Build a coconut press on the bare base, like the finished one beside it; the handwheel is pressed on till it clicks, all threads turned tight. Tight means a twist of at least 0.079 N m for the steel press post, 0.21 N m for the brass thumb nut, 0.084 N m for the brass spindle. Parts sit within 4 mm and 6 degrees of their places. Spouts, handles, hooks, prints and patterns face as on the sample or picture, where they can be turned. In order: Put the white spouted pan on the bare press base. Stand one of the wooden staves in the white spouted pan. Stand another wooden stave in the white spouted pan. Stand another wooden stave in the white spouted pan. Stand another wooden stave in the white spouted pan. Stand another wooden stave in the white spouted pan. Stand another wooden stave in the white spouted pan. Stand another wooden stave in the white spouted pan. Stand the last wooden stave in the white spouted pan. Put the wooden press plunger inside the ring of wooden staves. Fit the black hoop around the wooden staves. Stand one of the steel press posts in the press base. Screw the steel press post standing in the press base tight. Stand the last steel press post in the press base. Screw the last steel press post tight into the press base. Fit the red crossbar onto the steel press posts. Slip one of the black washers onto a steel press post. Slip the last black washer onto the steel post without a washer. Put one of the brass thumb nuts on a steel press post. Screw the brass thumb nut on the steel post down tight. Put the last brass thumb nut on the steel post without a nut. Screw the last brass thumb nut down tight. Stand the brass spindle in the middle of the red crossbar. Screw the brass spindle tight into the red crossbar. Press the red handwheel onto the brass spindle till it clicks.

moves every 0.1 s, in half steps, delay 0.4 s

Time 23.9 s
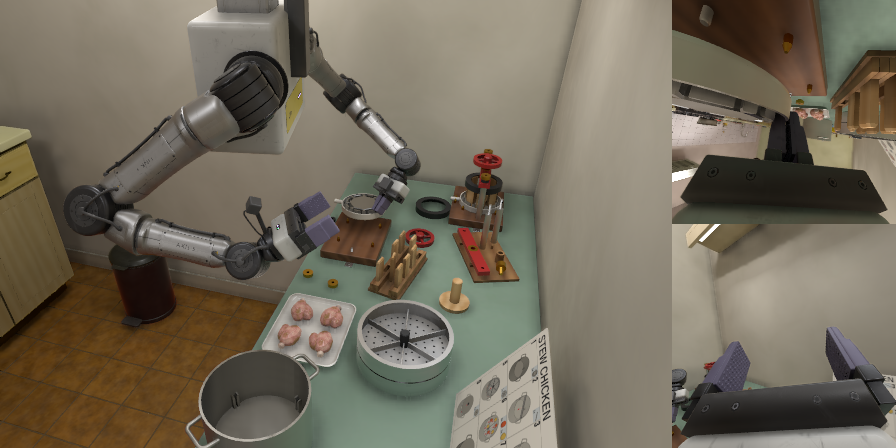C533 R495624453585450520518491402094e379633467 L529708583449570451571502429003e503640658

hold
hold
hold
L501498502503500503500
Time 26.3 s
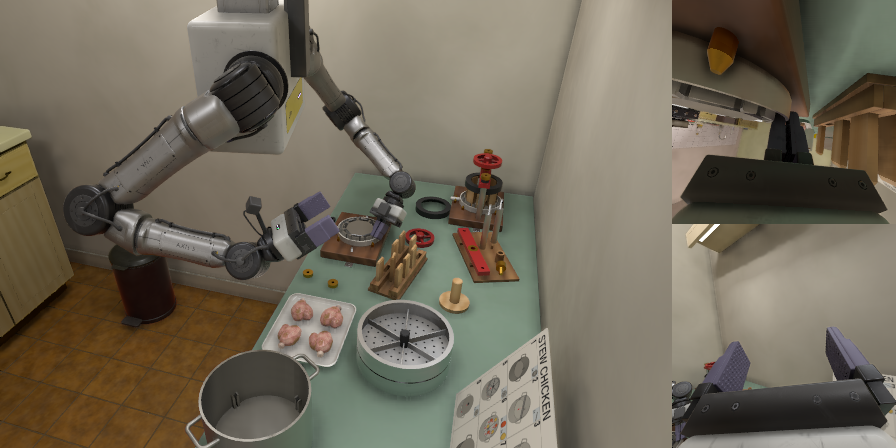C533 R495624453585450520518491402094e379633467 L528722572454572449577505437003e502648649

hold
hold
hold
L502500499500500500510
L503500497500500500506
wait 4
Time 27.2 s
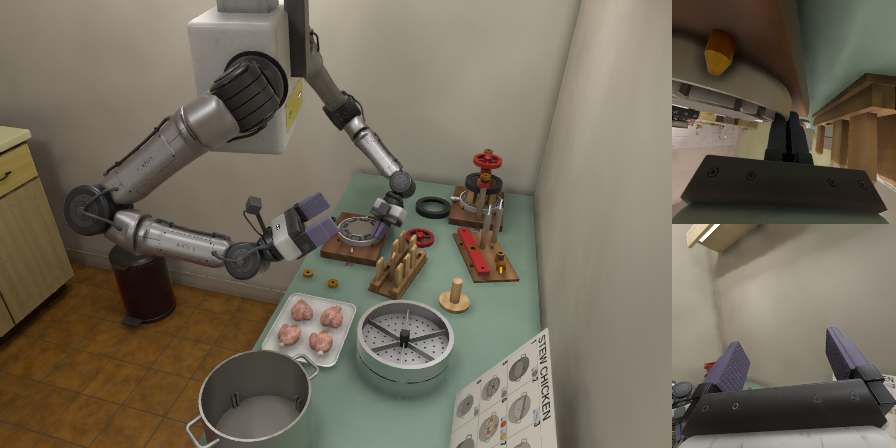C533 R495625453585450520518491402094e379633467 L528722572454572448577504437003e502648649

hold
hold
L500476500
L500452500500500500520
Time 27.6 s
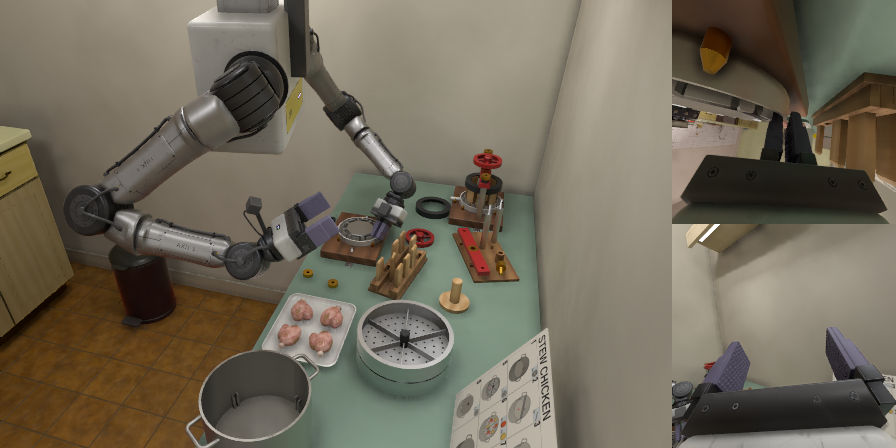C533 R495625453585450520518491402094e379633467 L528722572454572449577504437008e502648649

L504430499505500496500
L509422495509498492500
L521442490517496486500
L528470486524494482500
L530486482527492479500
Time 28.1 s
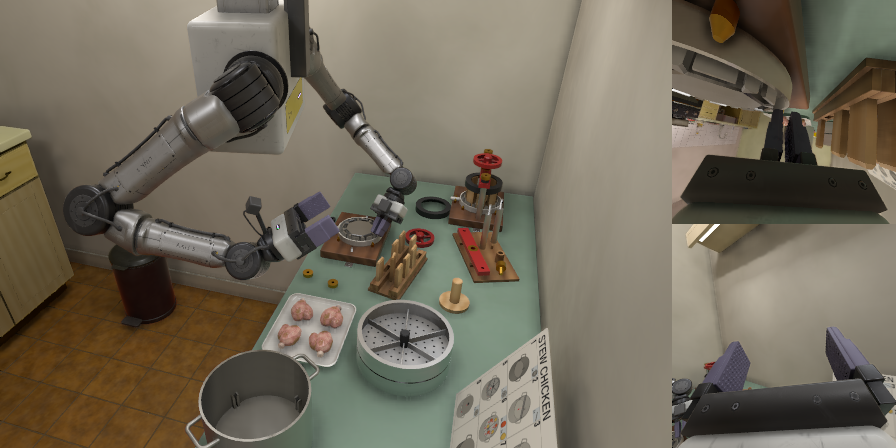C533 R495624453585450520518491402094e379633467 L528715572454573449577504437008e503644653

L531492484528492478500
L531496487527494479500
L532496485527494479500
L531498487528492478500
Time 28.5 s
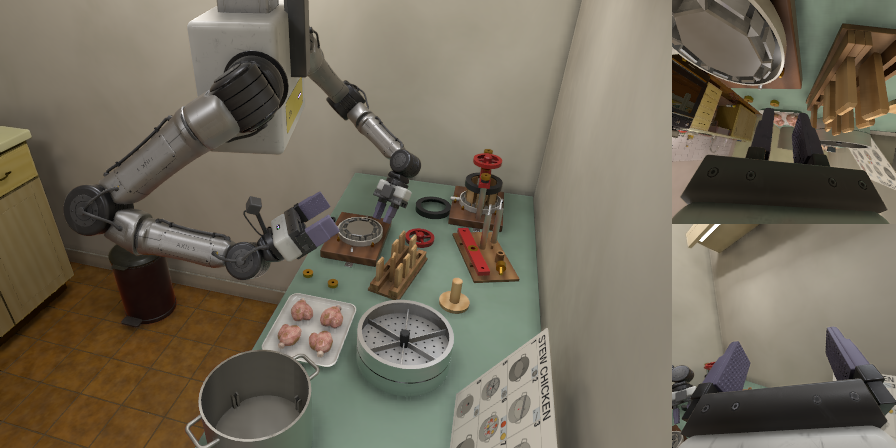C533 R495625453585450520518491402094e379633467 L533705570465584459580504440028e507641653

L529500485528494478500
L531506487530494479500
L529510488528494481500
L519518491519496486500
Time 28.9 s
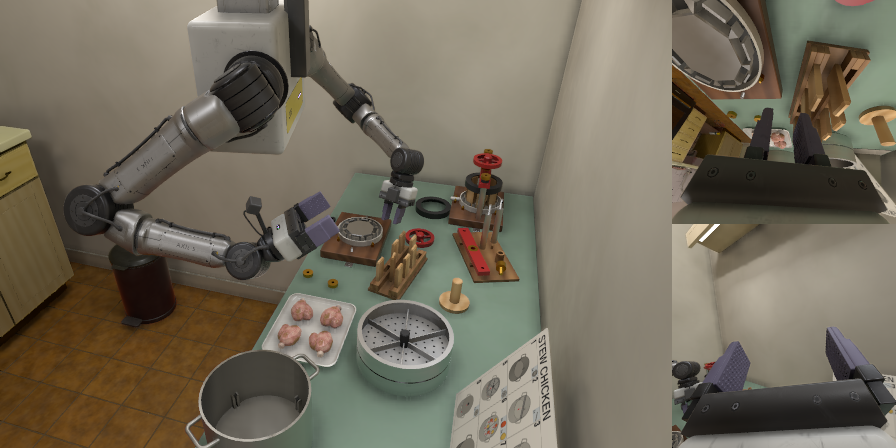C533 R495624453585450520518491402094e379633467 L540704566482596477584503446028e513643648

L510526496510498494500
L504520499506500498500
L502506499502500499500e506498498
hold
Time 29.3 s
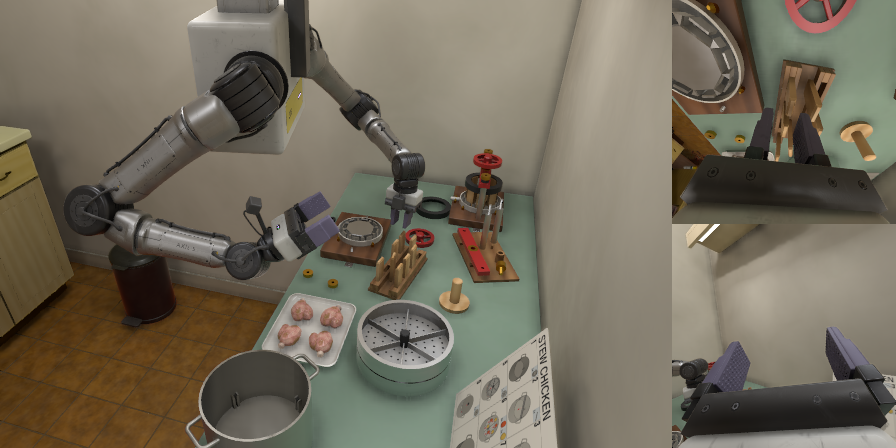C533 R495624453585450520518491402094e379633467 L546705563498600497586501450028e517646639

hold
L497516500
L497530500
L497530500
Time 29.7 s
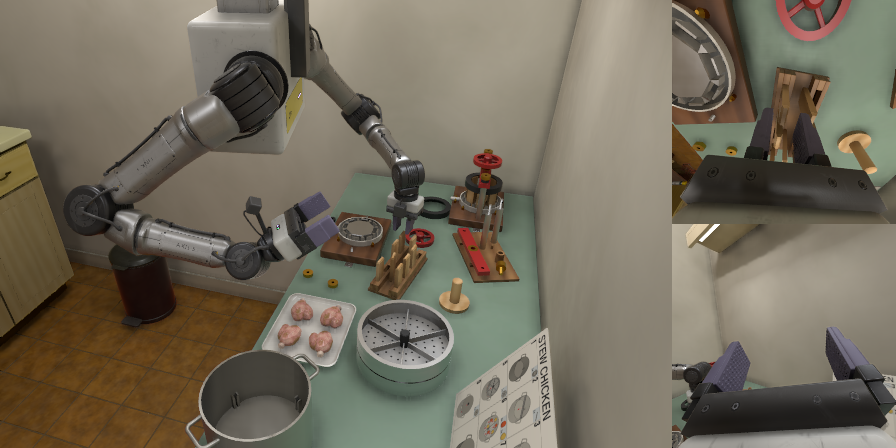C533 R495624453585450520518491402094e379633467 L547708563500600500587500450028e518646638

L500520500
L502510499
L500504500
hold
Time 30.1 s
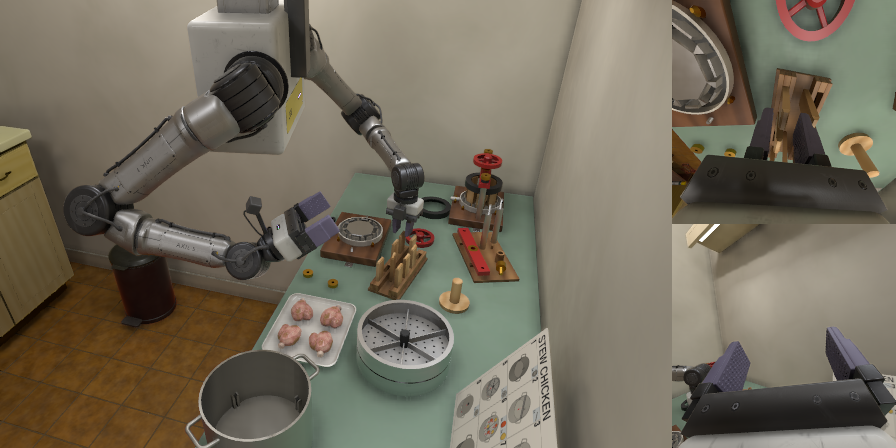C533 R495624453585450520518491402094e379633467 L547712563499600500587501450028e517648637

L500500500500502500472
hold
hold
hold
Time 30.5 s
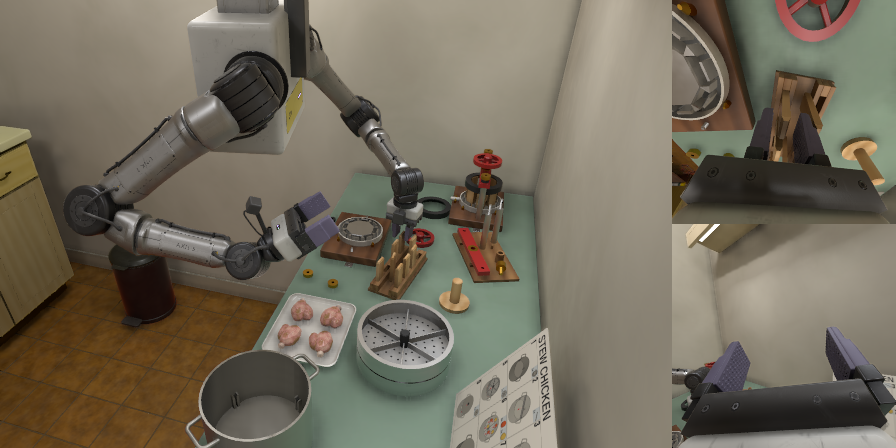C533 R495624453585450520518491402094e379633467 L547714563500600500587500450028e516648636

hold
hold
hold
hold
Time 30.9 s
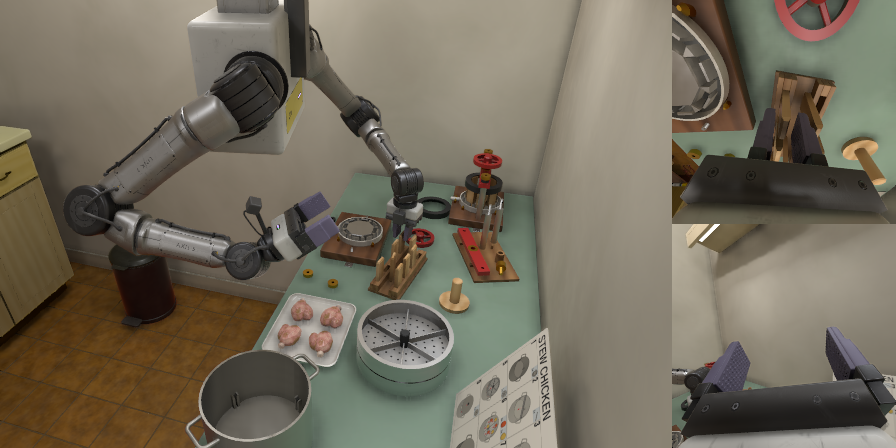C533 R495624453585450520518491402094e379633467 L547714563500600500586500450015e517648636

L500480500
L497460503500498500500
L486440512500496500500
L470432521500496500500e496476538
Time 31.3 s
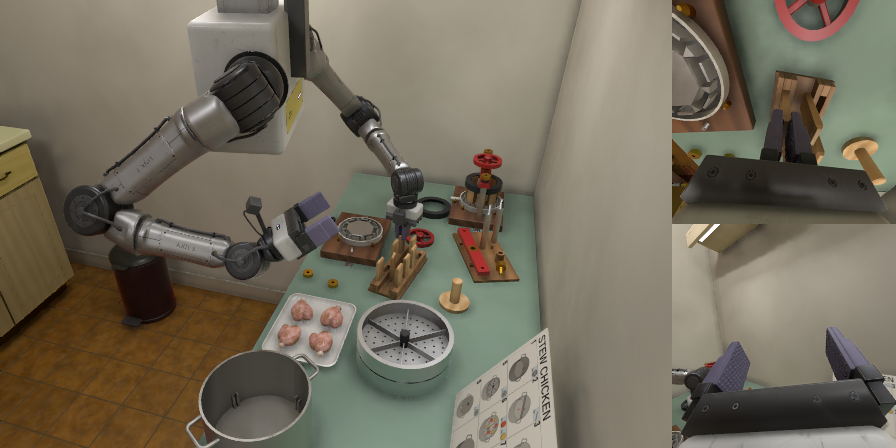C533 R495624453585450520518491402094e379633467 L547714563500600500586500450008e517648636

L450442533500492500500e484476549
L433460542500488500500e466480556
L420474548500488500500e455484558
L419484550501488502500e449484557
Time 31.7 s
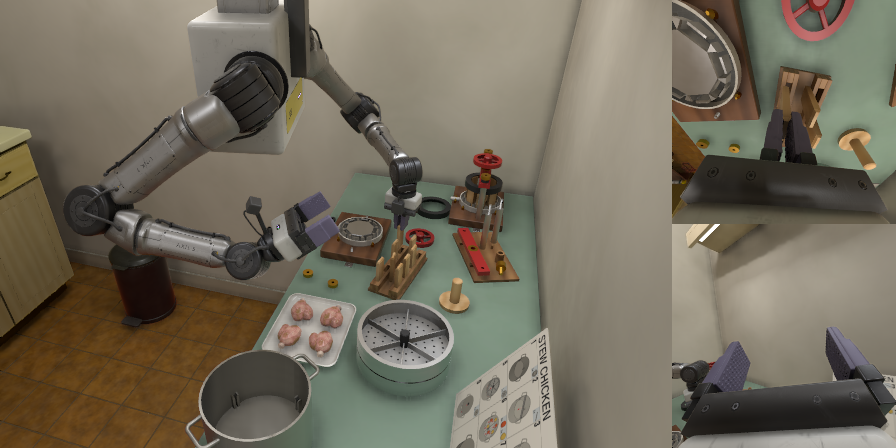C533 R495624453585451520518491402094e379633467 L544702565500600500587500451008e516645642

L419492550501488502500e447482554
L419498550500488500500e445476553
L420508551500486500500
L426518549500488500500
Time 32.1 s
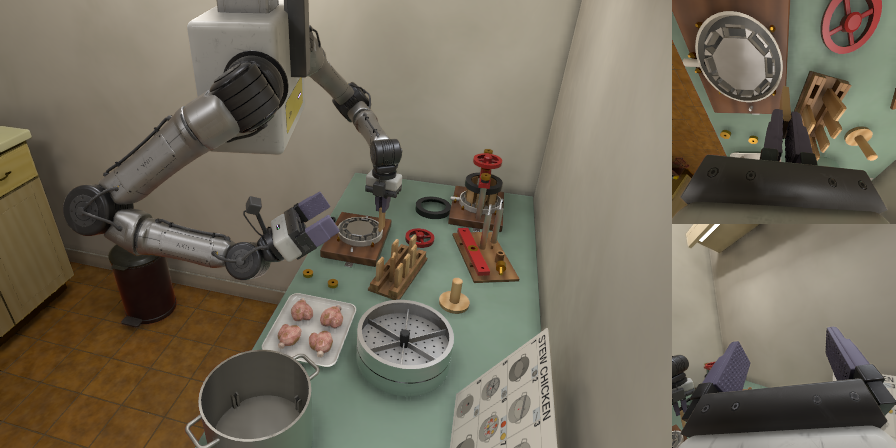C533 R495625453585450520518491402094e379633467 L528696575500600500591500460008e507641654

L441528536498492501500
L462532523498494501500
L482522510
hold
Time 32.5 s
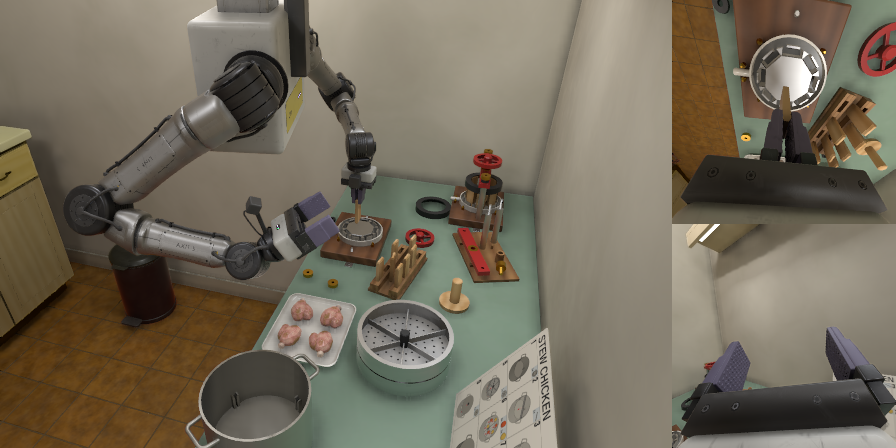C533 R495625453585451520518491402094e379633467 L510697586500600500595500469008e495636665

hold
hold
hold
hold
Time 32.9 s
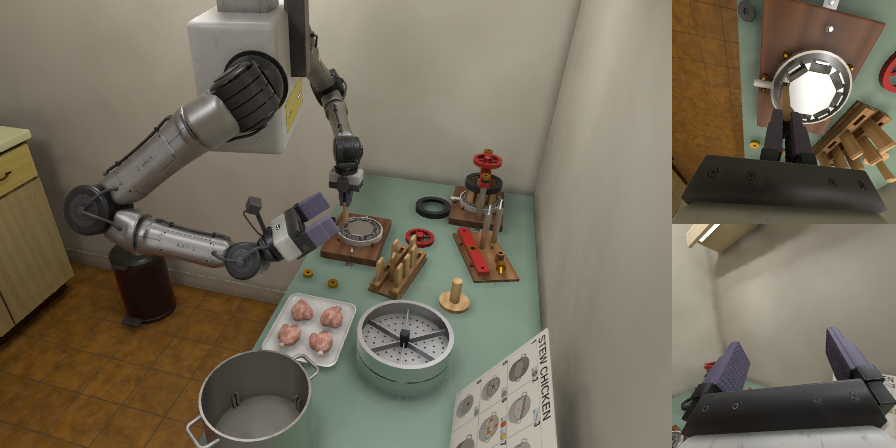C533 R495624453585450520518491402094e379633467 L505702589500600499596500471008e491635667

L500504500501500502500
L500508500
L502510499
L500510500
L500510500
L500510500
L500512500
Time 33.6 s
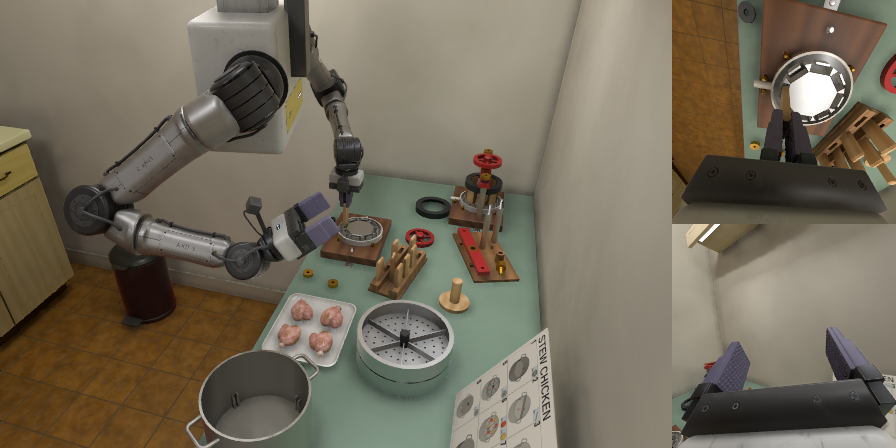C533 R495624453585450520518491402094e379633467 L505703589499600500596501471008e491635667

L500512500
L500510500
L500510500
L500512500
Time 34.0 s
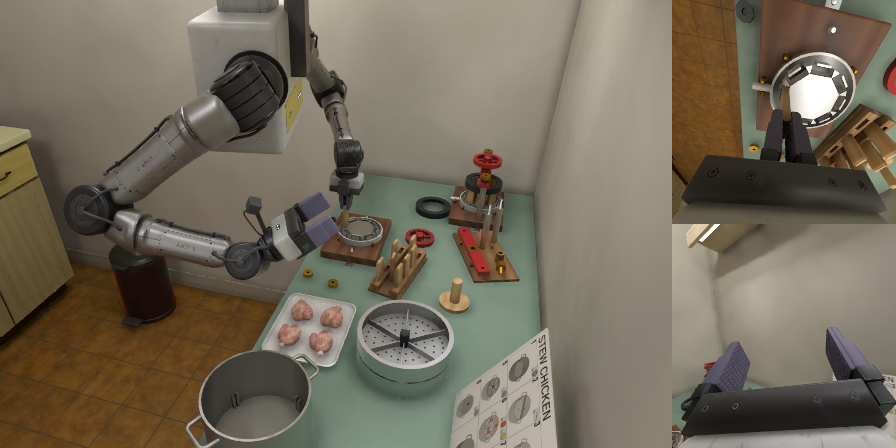C533 R495624453585450520518491402094e379633467 L505705589499600500596501471008e490636666

L500512500
L500508500
hold
hold
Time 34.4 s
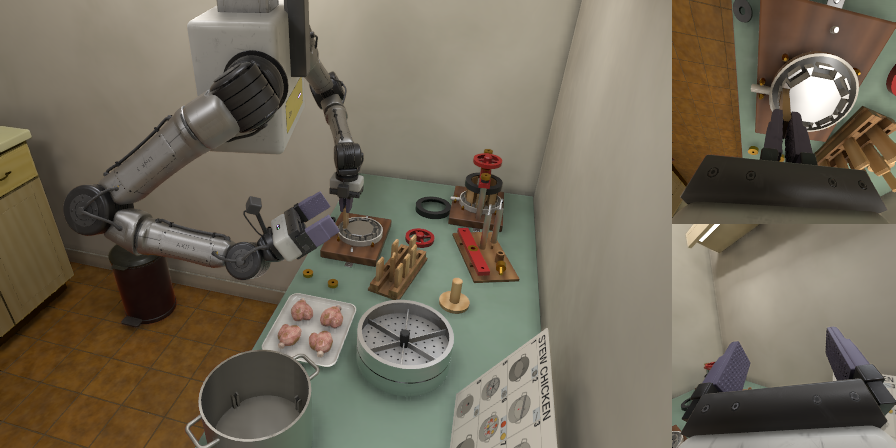C533 R495624453585450520518491402094e379633467 L505708589499600500596501471008e490637666

L500500500
hold
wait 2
L500500500500500500510
L500500500500500500508
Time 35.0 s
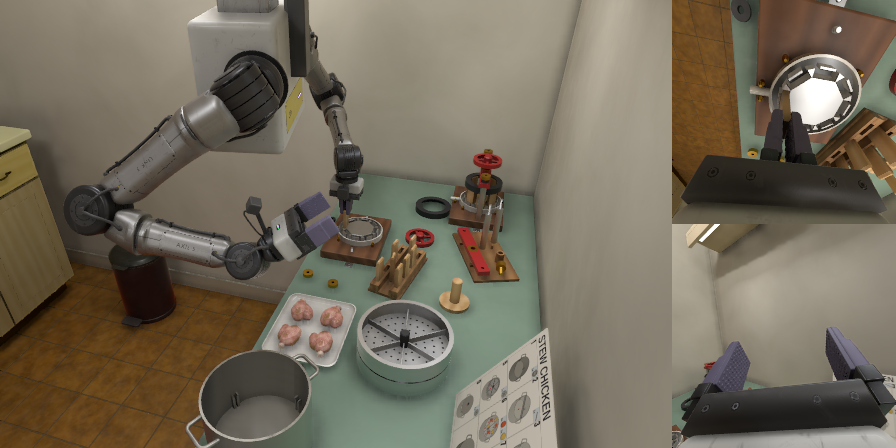C533 R495624453585450520518491402094e379633467 L505709589499600500596501471008e490637665

hold
hold
hold
hold
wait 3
